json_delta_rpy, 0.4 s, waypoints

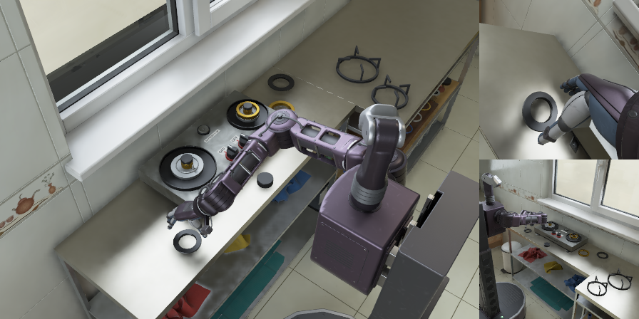R 477 108 44, 0 0 -100, 94 34 0, 81, tips 12 -12 102, 17 91 103, 3 91 104, -11 92 101, -23 88 86. Base. Camera -135 659 1232, 41 -53 -74, -79 -61 0

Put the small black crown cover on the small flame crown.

{"arm": {"position": {"x": -1.0, "y": 6.1, "z": -40.0}, "rotation": {"roll": 0.1, "pitch": -0.6, "yaw": 0.0}, "thumb": {"thumb_x": 0.1, "thumb_y": -0.2, "thumb_z": 0.2}, "index": {"index_x": 0.0, "index_y": -0.1, "index_z": 0.0}, "middle": {"middle_x": 0.0, "middle_y": 0.0, "middle_z": 0.1}, "ring": {"ring_x": 0.1, "ring_y": -0.6, "ring_z": -0.2}, "little": {"little_x": -0.3, "little_y": 1.2, "little_z": -1.1}}, "base": {"forward": 0.0, "left": 0.1, "turn_left": 0.0}}
